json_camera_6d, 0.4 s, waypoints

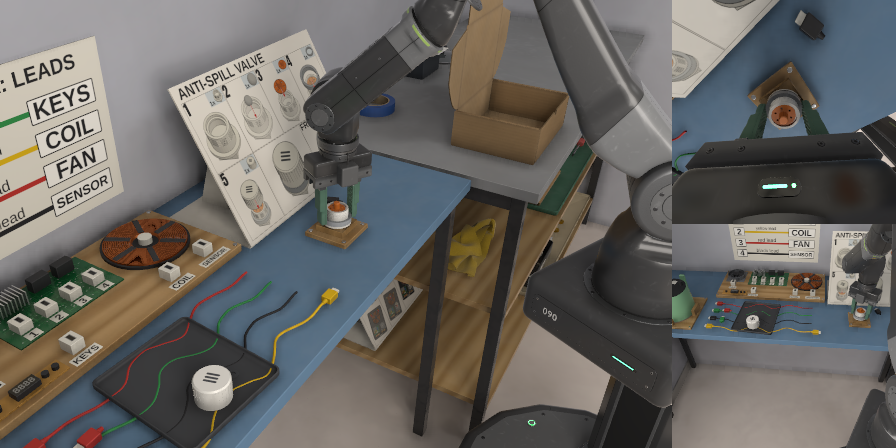R 2 -20 1156, -1 85 53, 88 -24 41, 50. Camera 644, 1 -84 -54
{"arm": {"position": [0.002, -0.020, 1.156], "rotation": [-0.471, -0.476, 0.742, 0.882, -0.241, 0.406], "gripper": 0.050}}

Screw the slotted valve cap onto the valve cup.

{"arm": {"position": [0.002, -0.023, 1.153], "rotation": [-0.471, -0.477, 0.741, 0.882, -0.240, 0.406], "gripper": 0.065}}
